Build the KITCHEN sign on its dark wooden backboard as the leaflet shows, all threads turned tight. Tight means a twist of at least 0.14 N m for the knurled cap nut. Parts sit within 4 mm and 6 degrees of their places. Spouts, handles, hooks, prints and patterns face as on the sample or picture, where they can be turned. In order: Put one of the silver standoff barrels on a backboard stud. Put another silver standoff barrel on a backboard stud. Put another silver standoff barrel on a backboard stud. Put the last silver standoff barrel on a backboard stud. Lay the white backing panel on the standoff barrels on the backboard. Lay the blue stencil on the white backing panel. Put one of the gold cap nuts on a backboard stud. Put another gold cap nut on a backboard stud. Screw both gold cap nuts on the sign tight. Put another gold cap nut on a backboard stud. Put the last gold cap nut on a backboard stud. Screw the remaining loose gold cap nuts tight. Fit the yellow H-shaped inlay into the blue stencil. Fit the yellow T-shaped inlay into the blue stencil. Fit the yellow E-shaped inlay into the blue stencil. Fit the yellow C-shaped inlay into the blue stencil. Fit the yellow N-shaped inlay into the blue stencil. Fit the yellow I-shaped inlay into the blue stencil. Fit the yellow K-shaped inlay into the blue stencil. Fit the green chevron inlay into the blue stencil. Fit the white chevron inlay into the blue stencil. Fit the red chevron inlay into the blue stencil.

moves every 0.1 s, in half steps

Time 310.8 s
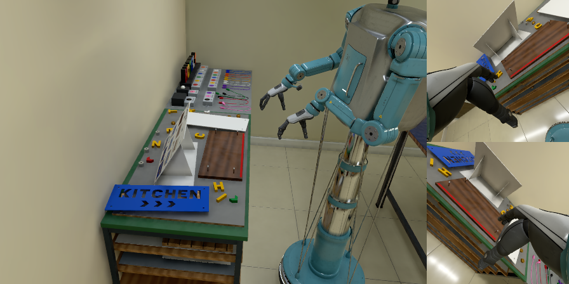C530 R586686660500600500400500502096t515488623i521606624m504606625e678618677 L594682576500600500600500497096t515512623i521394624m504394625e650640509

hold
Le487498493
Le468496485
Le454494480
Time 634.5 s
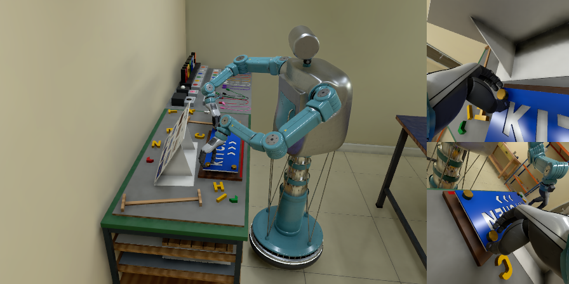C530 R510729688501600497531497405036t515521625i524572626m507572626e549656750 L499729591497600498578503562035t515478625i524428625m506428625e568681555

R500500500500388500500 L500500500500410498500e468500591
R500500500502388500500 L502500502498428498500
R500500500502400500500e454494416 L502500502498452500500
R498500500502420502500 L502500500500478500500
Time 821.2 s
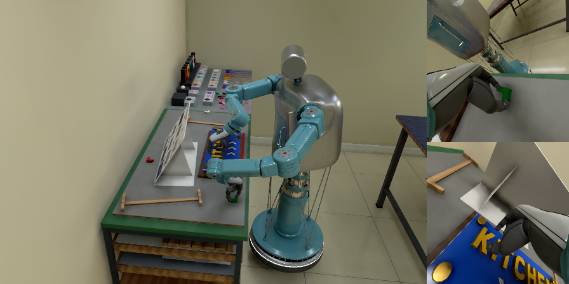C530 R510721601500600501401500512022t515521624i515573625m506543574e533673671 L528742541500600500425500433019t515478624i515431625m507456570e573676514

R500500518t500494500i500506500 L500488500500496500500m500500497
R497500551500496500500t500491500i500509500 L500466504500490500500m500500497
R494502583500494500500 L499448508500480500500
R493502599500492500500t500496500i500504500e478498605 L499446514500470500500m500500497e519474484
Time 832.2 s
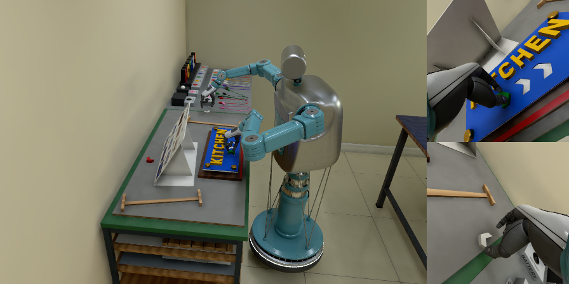C530 R498733769499600500406500466035t515512624i515581625m506543574e589667771 L529728623500600501599501487006t515468625i515439626m506456573e545680546

Lt500504500i500502499m500501501
hold
L502506500t500501500i500501500
hold
L502508498t500499500
L500510498
Lt500499500
Lt500498500
hold
Lt500497500
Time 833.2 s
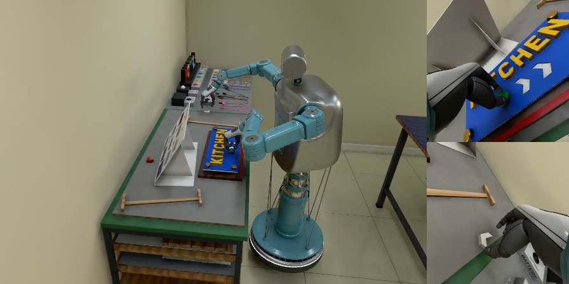C530 R498733769499600500406500466035t515512624i515581625m506543574e589666771 L529728623500600501599501487004t515468625i516441625m506457574e545680546

Li500501500
R498508500t500505500i500496500 L500506498t501501499i500496500
R498526500t500506500i500495500 L500492498t501508499i500489500
R500542500500500498500t500506500i500495500 L500476500t501514499i500484500
R502542500t500504500i500495500 L500458500t500511500i499488500
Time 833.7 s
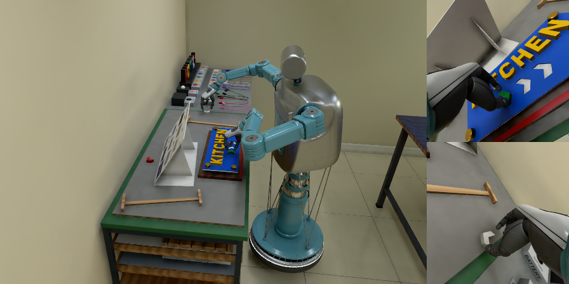C530 R498738769500600500406500466028t515517624i515577625m506543574e587668771 L529726623500600500599500487015t516474624i516431626m506457574e545679546

R502532500t500504500i500495500 L500458500t499505500i499496500
R500518500i500495500 L500476500
Rt500504500i500495500 L500492500
Rt500504500i500495500 Li500501500
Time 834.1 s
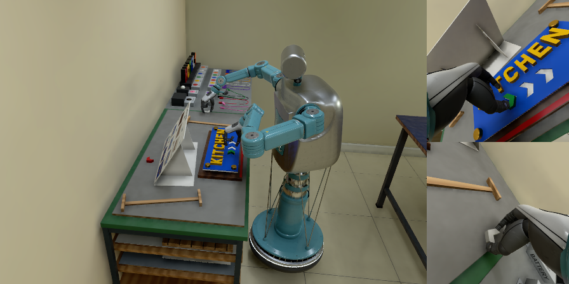C530 R498742769500600500406500466022t515521624i515572625m506543574e586669770 L529720623500600500599500487023t515479624i515427626m506457574e544676547

Rt499500500i500499500 L500500500
Rt500506499i501494499m500500499
Rt501512497i502488497m500500497
Rt502516496i502485496
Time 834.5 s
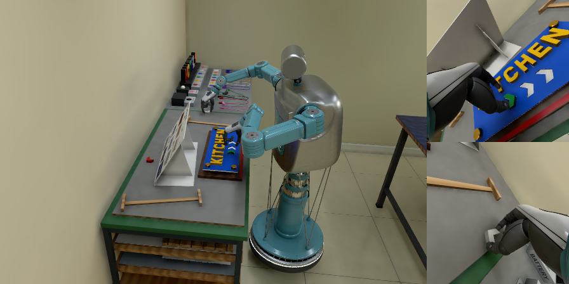C530 R498742769500600500406500466020t515522624i516570625m506543573e586668770 L529720623499600500599501487022t515479624i515427626m506457574e544676547

Rm500500497
Rt501515496i501484496m500500497
Rm500500497
R500500498t501515497m500500497 Lt500501500i500499500
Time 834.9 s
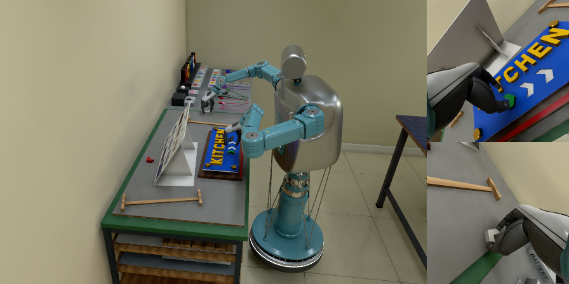C530 R498742769500600500406500466019t515523624i515570625m506543569e586668770 L529720623499600500599501487022t515479624i515427626m506457574e544676547

R507496485500492500500 L500478498500498500500
R515490468500480500500m500500497 L499446494502494500500e496464498
R524486454500470500500 L499420484502490500500t500501500i500499500e497440492
R527484443500466500500m500500497 L497408470502484500500e504418482
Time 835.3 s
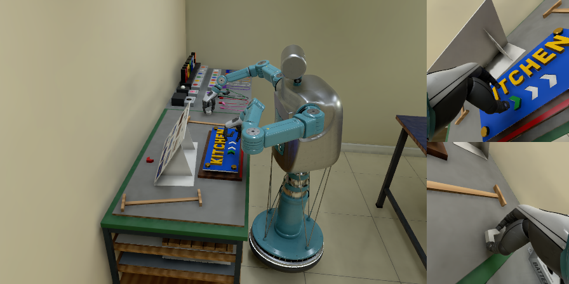C530 R501740764500600500411500455019t515523624i515570625m506543566e588668771 L529711621499600501600501491024t515480624i515426626m506457574e544669546

R530482439500464500500 L497416448502482500500e518428460
R530482437500462500500 L497432426504482500500e540436432
R530482437498462498500m500501498 L495454408504480500500e556454414
R528482437498462498500 L495466398504480500500e568476411
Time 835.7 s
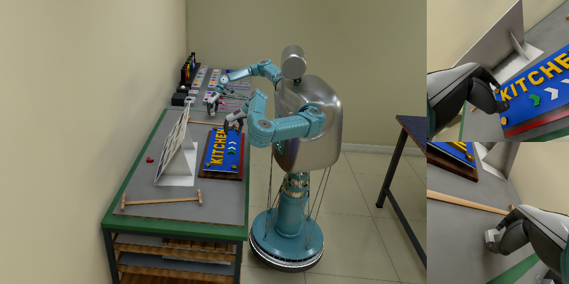C530 R508737751500600501426500433019t515523624i515570625m506544564e591666771 L528696607499600504600501505024t515480624i515426626m506457574e551656533

R530482439500462500500 L494474396504482500500e576498413
R530482439500462500500 L494478394502482500500e583504416
R530482439500462500500 L494478394502480500500e586502428
R530484439500462498500 L494480396502480500500
